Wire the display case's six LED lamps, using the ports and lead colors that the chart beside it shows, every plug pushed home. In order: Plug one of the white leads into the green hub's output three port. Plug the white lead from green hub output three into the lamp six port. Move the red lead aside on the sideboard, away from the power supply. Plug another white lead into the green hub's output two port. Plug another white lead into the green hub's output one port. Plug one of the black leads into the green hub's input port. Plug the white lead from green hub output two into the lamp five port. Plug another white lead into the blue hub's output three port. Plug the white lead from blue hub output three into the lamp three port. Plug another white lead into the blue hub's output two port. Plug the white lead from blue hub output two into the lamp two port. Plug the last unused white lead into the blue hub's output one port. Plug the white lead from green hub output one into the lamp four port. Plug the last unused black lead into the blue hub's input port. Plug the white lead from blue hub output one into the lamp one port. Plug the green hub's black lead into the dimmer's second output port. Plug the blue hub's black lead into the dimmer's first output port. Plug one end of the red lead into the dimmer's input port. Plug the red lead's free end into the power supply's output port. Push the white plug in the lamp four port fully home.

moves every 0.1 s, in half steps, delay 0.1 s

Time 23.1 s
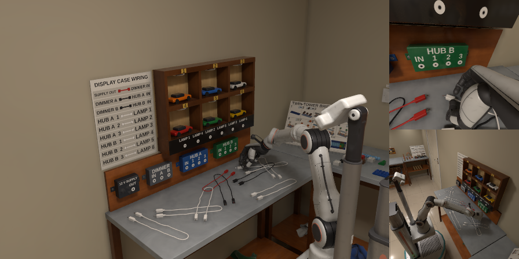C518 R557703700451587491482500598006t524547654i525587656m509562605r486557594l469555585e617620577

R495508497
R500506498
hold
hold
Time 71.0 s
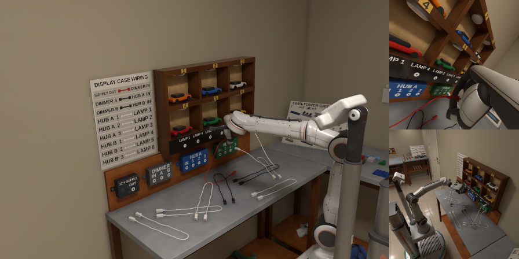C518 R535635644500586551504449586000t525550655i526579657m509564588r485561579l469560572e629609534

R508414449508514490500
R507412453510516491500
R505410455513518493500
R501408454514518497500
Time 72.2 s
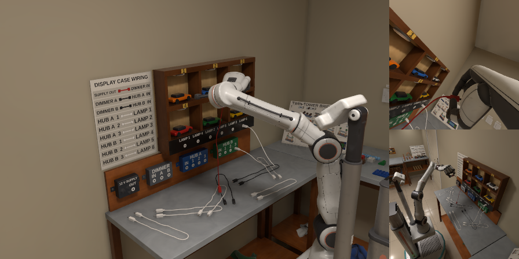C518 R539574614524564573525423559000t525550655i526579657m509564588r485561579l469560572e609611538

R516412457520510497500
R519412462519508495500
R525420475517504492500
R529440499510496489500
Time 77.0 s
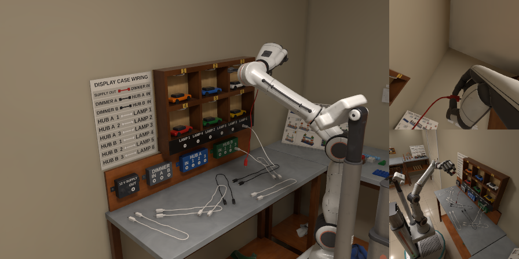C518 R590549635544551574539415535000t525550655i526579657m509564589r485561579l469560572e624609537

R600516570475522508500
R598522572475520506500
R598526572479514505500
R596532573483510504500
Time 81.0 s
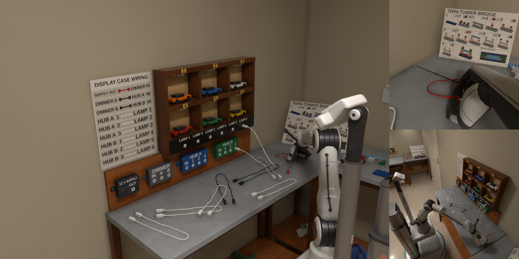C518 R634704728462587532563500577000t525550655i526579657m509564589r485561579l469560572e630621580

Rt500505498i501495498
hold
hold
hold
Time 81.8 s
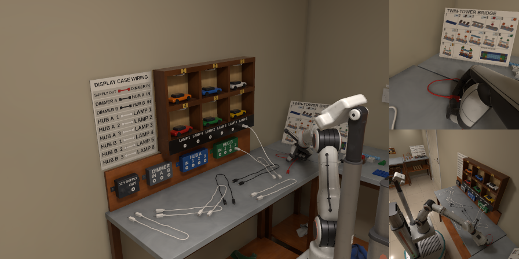C518 R633704727461587532563500577001t525550655i526579657m509564588r485561579l469560572e630621580

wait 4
Rt500503499i501496498
Rt500501500i500499500
Rt500499500i500501500
Rt500499500i500502500
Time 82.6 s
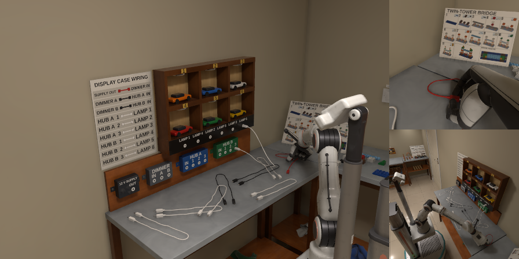C518 R633704727461587532563500577002t525549655i526580658m509564588r485561579l469560572e630621580

Rt500498499i500502499
Rt500498500i499503500
Rt500496500i499504500
hold
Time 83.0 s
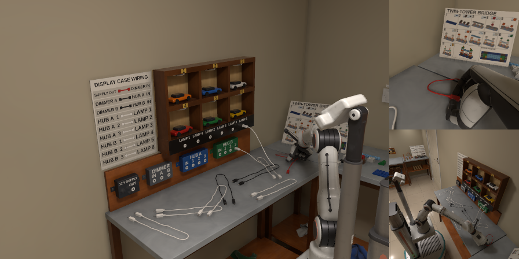C518 R633704727461587532563500577006t525546655i525583657m509564588r485561579l469560572e630621580

hold
hold
Rr501500500l499500500
hold
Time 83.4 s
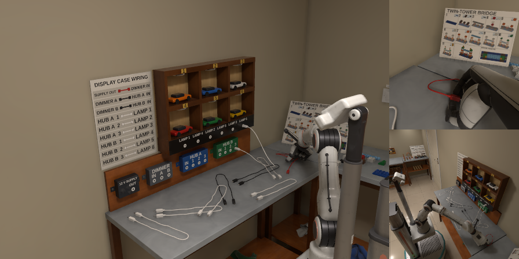C518 R633704727461587532563500577010t525544655i525585657m509564588r486561579l468560572e630621580

R500492498i500501500m500499502r501499501l500499501
R500476498t500501500i500502500m500499503r500499502l500500502
R500466498r499499502l501500502
R499478496t500502500m500499506r499500504l501500502
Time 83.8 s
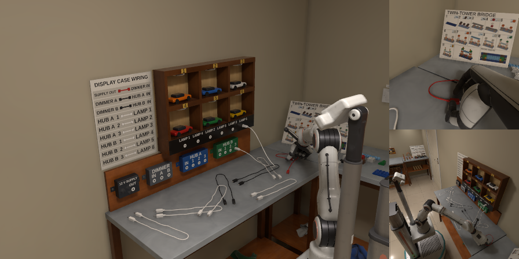C518 R633700727461586532563500577009t525544655i525587657m509563591r486560581l468559574e630620579

R499494496t500502500m500499508r499499505l502496505
Rm500500509r500499506l501498505
Rm500500508r500500505
R500490498t499497499i499504499m500500506r500500503l501498504
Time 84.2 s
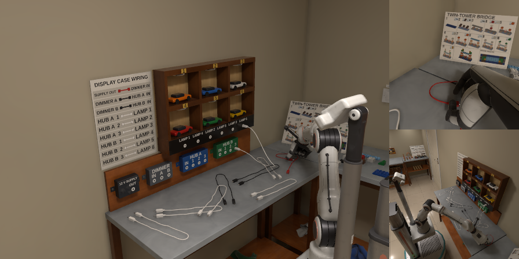C518 R633700727461587532563500577007t525546655i525587657m509562601r486559588l469557579e630620579

R500466498t499491500i499509499r500500503l501498504
R492446485496502501500t498485502i498514500m500500502r500500503l501499504
R473446449486510501500t495484511i497516511r500500503
R457460416478518501500t496486516i498511516m500500501r500499502l501501502
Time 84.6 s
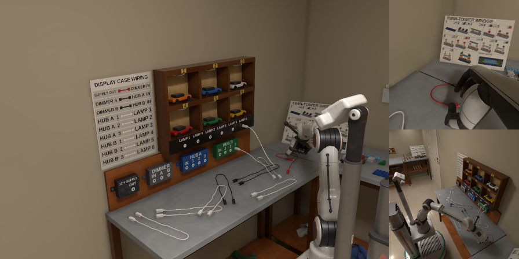C518 R631691722461587529566504575028t523532658i523602659m509562605r486559591l470555583e628618574

R443476397473524498500t499489515
R442492391472528497500t500494509i500502507r500499501l500500501
R439502387476530494500t499494504i499504503r500499501
R439508387479532491500t500496502r500499501
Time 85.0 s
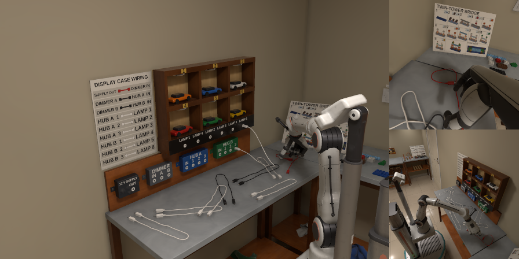C518 R619689699468592522580514558044t520521674i522609674m509562605r486558593l470555585e623612560

R437512386481532488500t501500500i500502501
R439514385484532485500t501501499
R442516391488530484500t501505498
R445518396490528486500t500503499
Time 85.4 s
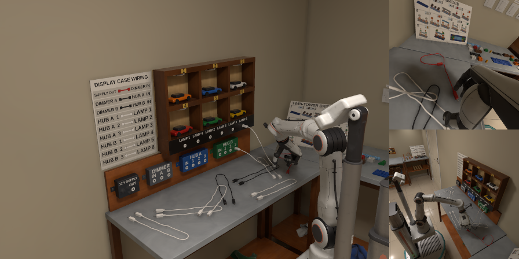C518 R607692675482596521593510535044t521521674i521611675m509562605r486557594l469555585e621610548

R454518413492524485500t499503500
R462516429495518487500t499500500
R471514448496512491500t499501500
R483510463497508495500
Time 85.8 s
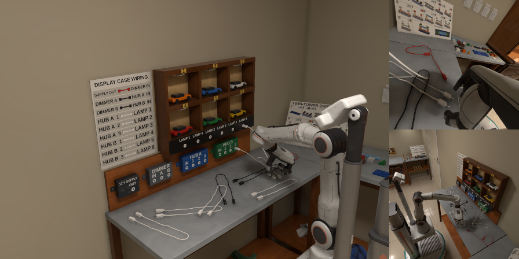C518 R600695659495597522598501520042t520523673i521611675m509562605r486557594l469555585e620610545

R493506481t501500500
R499502494t501500500
R500500500498500500500t500500499
Rt499500500
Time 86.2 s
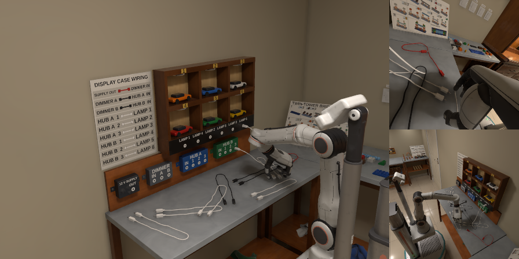C518 R599696657496598521598500518042t521523673i521611675m509562605r486557594l469555585e620610545

hold
Rt501500500
Rt501500500
R502500500
R502500501
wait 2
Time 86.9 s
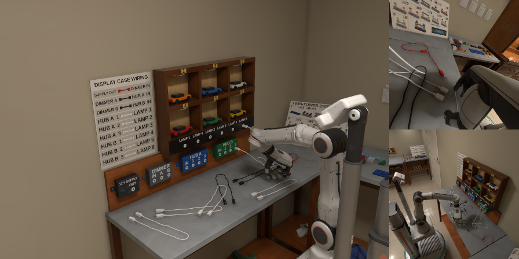C518 R599696657496598520598500518042t521523673i521611675m509562605r486557594l469555585e619610546

R488500509
R477502522
R472504528
R471502526500498500500
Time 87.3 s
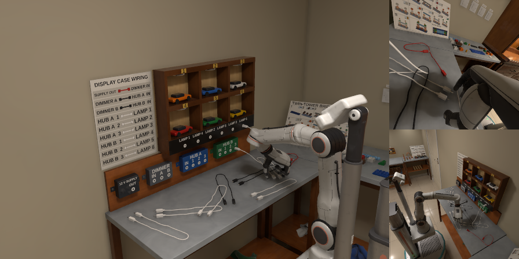C518 R595696661496598520598500518042t521523673i521611675m509562605r486557594l469555585e616611550

R471500526
R473502525
R485510514
R497516503
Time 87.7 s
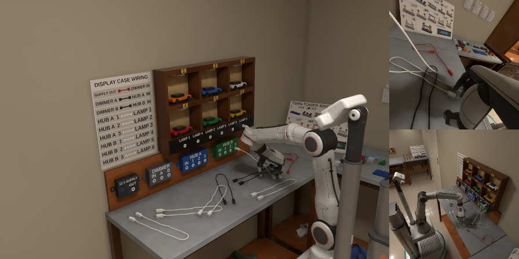C518 R589697665496598520598500519042t521523673i521611675m509562605r486557594l469555585e613612556

R501514498
R502510500
hold
Rt501499501
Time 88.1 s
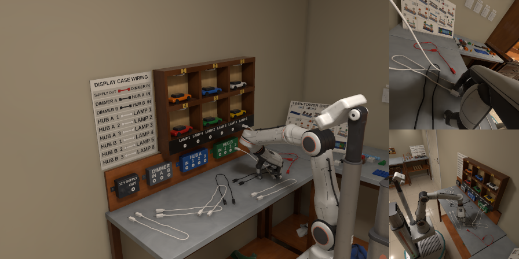C518 R589700666496598520598500519042t521523673i521611675m509562605r486557594l469555585e613612556

Rt500499500
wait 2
Rt500501499
Rt500502499
R500502498t500504498
Rt500501500
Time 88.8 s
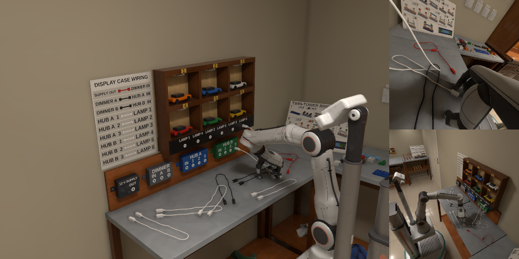C518 R589700666496598520598500519041t521524672i521611675m509562605r486557594l469555585e613612556

R497502497t501498501
R493504498t501496502
R491502496t500497501
R489504497t498497501
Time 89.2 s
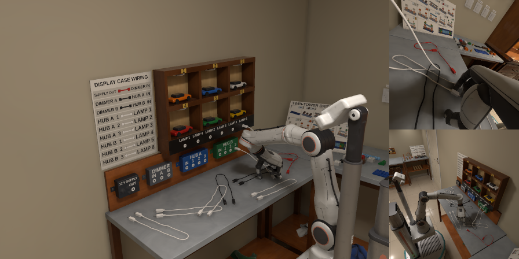C518 R588700666496598521598500519040t521525672i521612675m509562605r486557594l469555585e612613556

R484504496
R480504495t497497501i499499500
R478504495t499497500
R478504495t500498500
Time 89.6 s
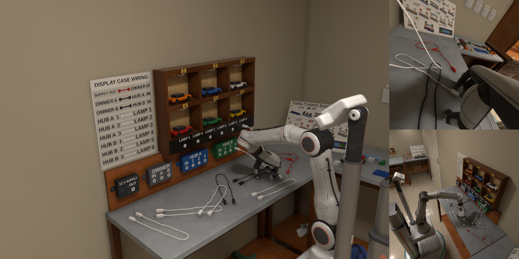C518 R585700665496598521598500519040t520526673i521611675m509562605r486557594l469555585e611613557

R482504494t500499499
Rt500501499
Rt500501498
R500502498t498503498i501498499
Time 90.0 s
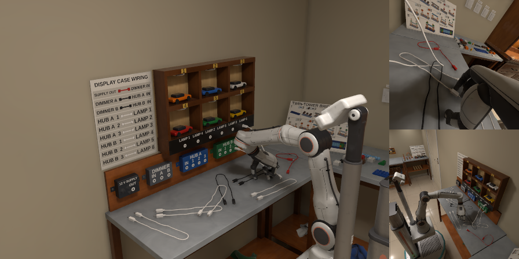C518 R582700664496598521598500519040t520526672i521612675m509562605r486557594l469555585e610613558

Rt501498501i501498500
R500496498t502499500i501494492
R500482500t503503492i502490482
R503472495500502500500t503510483i502489483
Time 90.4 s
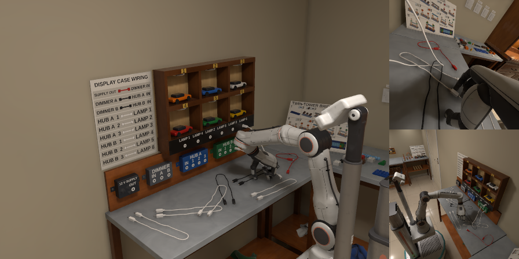C518 R582699664496598520598500519037t521526671i522607670m509562605r486557594l469555585e610613557

R513480485500512500500i502490490
R517494477500518500500t501507491i501490498
R519502477500520500500t501506498i501488500
R520500474500522500500t501506500i501495500
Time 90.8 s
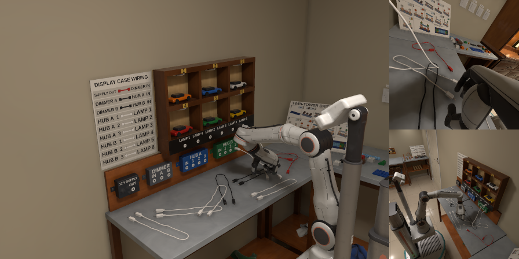C518 R584696661498598521599500510020t523537655i524593657m509562605r486557594l469555585e611613556

R520498474500522500500i501495500
R516498480498518500500
R510500489t500502500
R503500497t500503500
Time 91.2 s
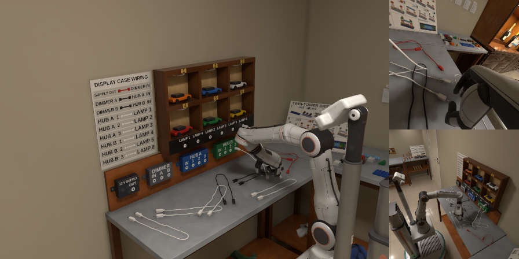C518 R588696656500598521600501496011t524542655i525587657m509562605r486557594l469555585e611613556

Rt500503500
Rt500500499
R501502504t500503498i500496498m500500499r500500499l501500499
R500514518t500500499i500499500m499500500r500499500l501500500
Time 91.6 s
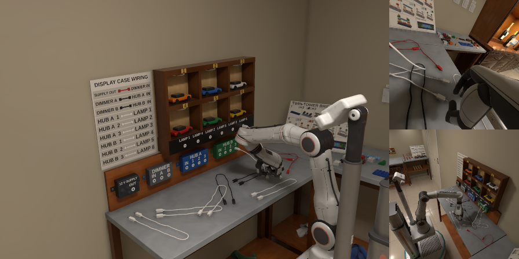C518 R588696656500598520600501496009t524544655i525587657m509562605r486557594l469555585e611613556

R499524531500502500500t500504499i500497499m500500499r500500499l501500499
R500526533t500501501i500502501m500500501r500500501l500500501
R501524529
R501522520t500500501
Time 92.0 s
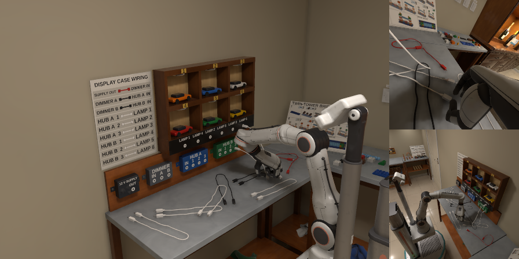C518 R588702663501598520600500495006t524547654i525586656m509561605r486557594l470555585e608615563

R500518510
R500512502l500500499
R501508498
hold
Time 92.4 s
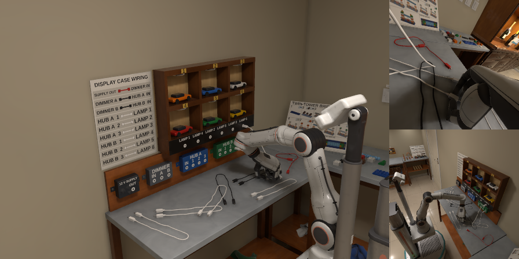C518 R588705665501598520600500495006t525547654i525587657m509562605r486557594l469555585e607616564

Rl501500500
Ri499500500
hold
Rt500504500i500496500
hold
Rt500504500i501495500
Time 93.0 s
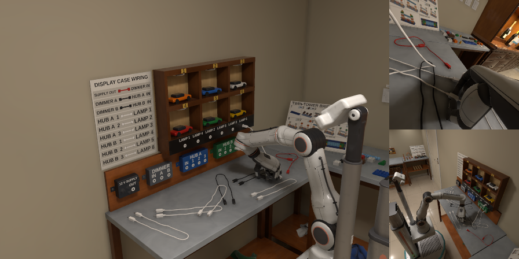C518 R588705665501598520600500495002t525549654i525584656m509561605r486557594l470555585e607616564

R500500500t500503500i501495500
Rt500498500i500499500
Rt500500499i500499499m500500499r500500499l500500499
Rt500502498i500498498m500500496r500500496l500501497
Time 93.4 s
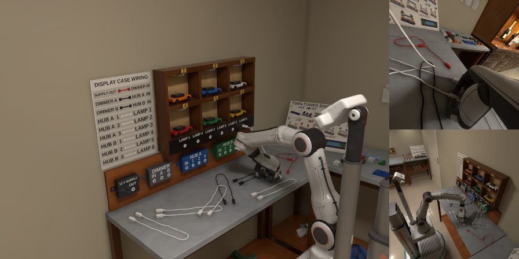C518 R588705665501598520600500495001t525550654i526582656m509561605r486557594l470555585e607616565

Rt501505498i501496498m500499495l501500496
R501500498m500500495r500500496l501501496
R501500498t500504499m500500495r500500496l501501496
Rt500502500i500498500m500500495r500500496
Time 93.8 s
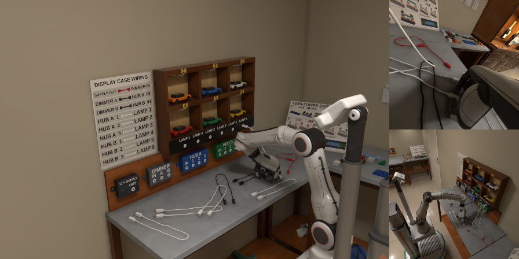C518 R588705665501598520600500495000t525551653i526581656m509561599r486557589l470556580e607616564

Rt500501500i500499500m500500496r500501496l500501497
R501502498m500501497r500501496l500501497
Ri500498499m500501497
Rt500503499i500497499m500501497r499501497l500501498
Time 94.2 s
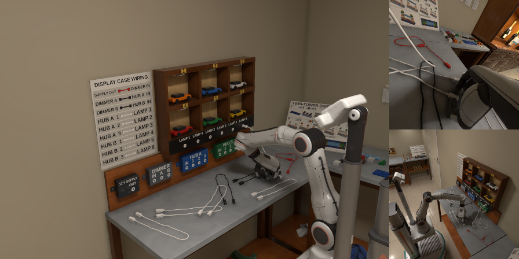C518 R588705665501598521600500495000t525551653i526581656m509562594r486558584l470558576e607616564

Rm500501497r499501497l500501498
Rt500504499i500496499m500501497l500501498
Rr500502498l500501498
Rm500501498r500502498
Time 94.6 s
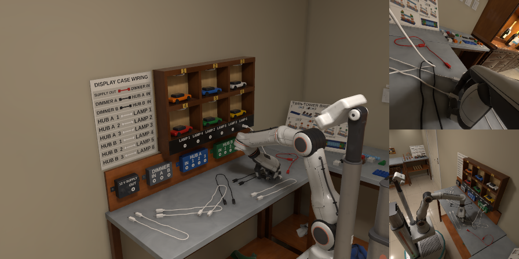C518 R588705665501598521600500495000t525551653i526581656m509563591r486559581l469559574e607616564

R500494498t501507498i501494497
R499478494t501509497i501492496r500501499
R493466479502502500500t501508497
R484474450500508500500t501505498i501494498m500500499r500501499l500500499
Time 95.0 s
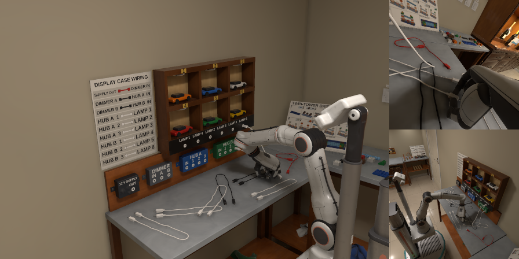C518 R587701663501598521600500494000t525552654i526581656m509564589r486561580l469560573e608615562

R478490435500510500500
R479506439500508498500t501507498i501493497
R485516454500506498500t501508497i502492496l501500500
R495524479t501509496i502491495
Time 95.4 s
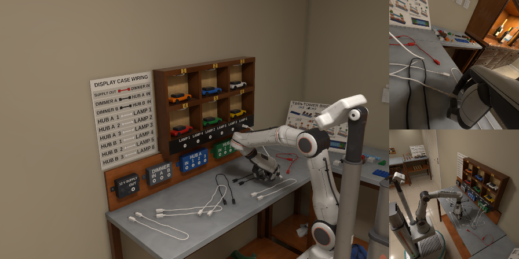C518 R582702651503598521599500488000t525552654i526581656m509564589r486561579l468560572e608613557

R500522494
R502512500t501507497i501492496
Rt500504499i500495498
Rt500503499i500496498
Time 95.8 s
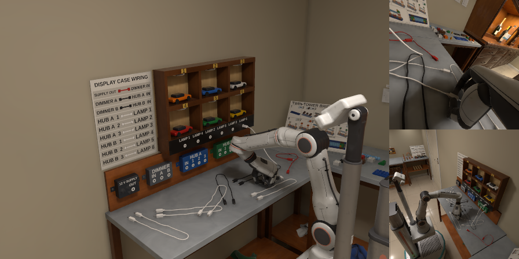C518 R582705650503598521599500488000t525552654i526581656m509564589r486561579l469560572e608614558

hold
Rt500502499i500497499
Rt500501500i500499500
Rt500499500i500501500
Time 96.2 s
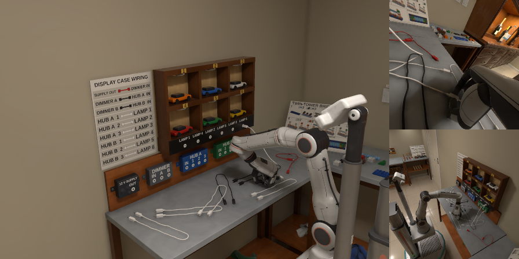C518 R582705650503598521599500488000t524551654i526581657m509564589r486561579l469560572e608614558

Rt500499500i500502500
Rt500498499i500502499
Rt501497500i500502500
Rt500497500i499503500
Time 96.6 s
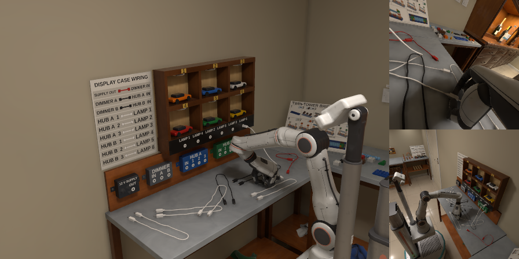C518 R582705650503598521599500488004t525549654i526584656m509564589r486561579l469560572e608614558

Rm500499504r500499502l500499502
Rm500499508
Ri500501500r500499502l500499502
Ri500501500m500499505r500499503l500499502
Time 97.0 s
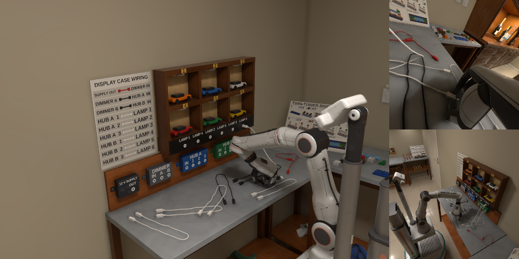C518 R582705650503598521599500488006t525547654i525586657m509563595r486560581l468559574e608614558

hold
R502494500r500499503l501500502
R502480500r500499503l501500502
R500470494m500500503l501500503
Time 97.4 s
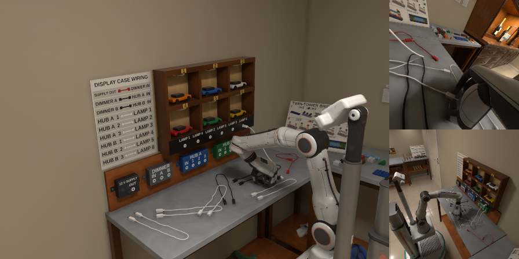C518 R582703650503598521599500488007t524547654i525587657m509562597r486559585l469558576e608614558

R499470478m500499504r500500503l500500504
R497474464m500499505r500500503l500500502
R496474458m499500503l500500502
R495480464m499500503r500500503l500500502
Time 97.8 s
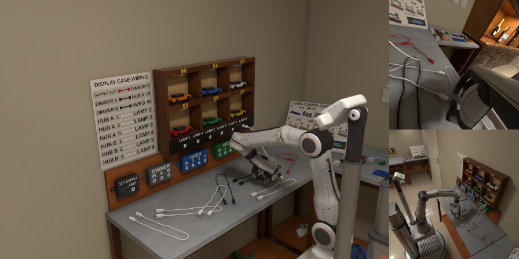C518 R582697643503598521599500488006t524547654i525587657m509561602r486558589l469558580e611612552

R498490482m500501503r500500503
Rm500501503l500500502
Rr500500503
Rr500499502l501499501
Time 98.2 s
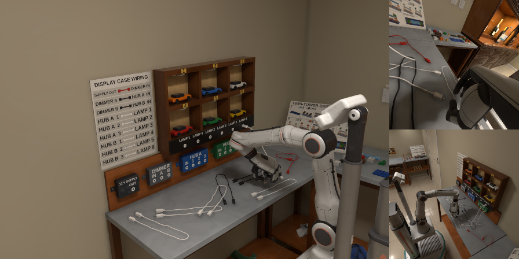C518 R581696641503598521599500488007t524547654i525587657m509562605r486558592l469558582e612611551

R502488500l501499501
R502464500r500499501
R502446501495492503500l501499501
R502450508484474504500
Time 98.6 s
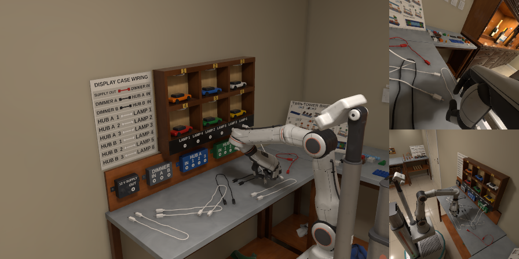C518 R581690641502598519600500490007t524547654i525587657m509562605r486557594l469557583e613611550

R503460514477458506500l501499501
R504474516471450509500l500499501
R502482516467446510500
R502490516470446512500
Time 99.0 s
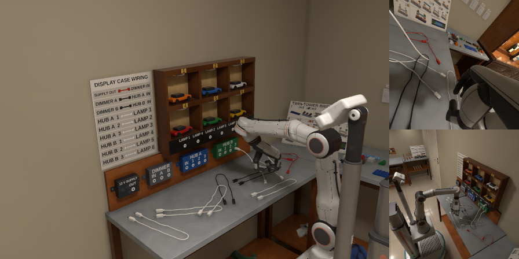C518 R581683643493600496596508526007t524547654i525587657m509562605r486557594l470555584e616611549

R502494516472444513500
R502496516473444515500
R501498514473444517500
R501502514476446518500
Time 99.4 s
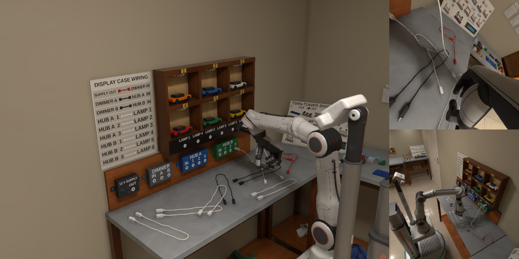C518 R581682645490595470576526559007t524547654i525587657m509562605r486557594l470555584e616611551

R501504514478446520500
R499504513479446522500
R499504513481446521500
R500508510483448523500
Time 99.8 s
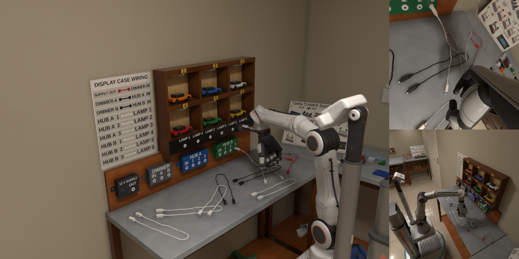C518 R581683647494587450542547578007t524547654i525587657m509562605r486557594l470555584e616612556

R500508510483448525500
R500508510486448526500
R499508511488448528500
R500508508491450529500
